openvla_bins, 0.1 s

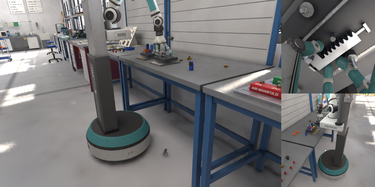R 166 -319 1547, 12 93 36, -93 23 -29, 31, tips 0 -26 147, 113 -37 129, 12 18 147, -14 19 147, -113 -37 129. Base. Camera 1150, -6 -93 -35

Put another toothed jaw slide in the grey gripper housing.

127 128 128 129 134 129 55 128 128 128 128 128 128 128 128 128 128 128 128 128 128 128 128 128 128
